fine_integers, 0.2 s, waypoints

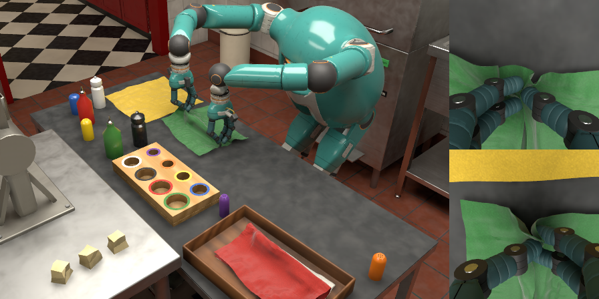R 599 -84 49, 0 0 -100, -100 -6 0, 0, tips 0 8 139, 12 17 146, -12 14 145. L 577 116 19, 0 -1 -100, 100 1 0, 0, tips 0 6 146, 12 -9 147, -12 -8 148. Base. Camera 1320 1210 902, -47 -67 -57, -82 57 0
59915,-8421,4870,-22897,21507,32,0,0,757,13934,1152,1682,14614,-1151,1431,14485,57662,11631,1901,22103,22217,-38,0,0,567,14627,1151,-890,14722,-1151,-820,14785,0,0,0

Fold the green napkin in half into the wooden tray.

59906,-8420,4981,-22900,21508,34,0,0,2342,12790,1152,-414,13683,-1151,-331,13739,57645,11638,1885,22113,22235,-40,0,0,-380,14127,1152,-120,14427,-1151,42,14443,0,17,1
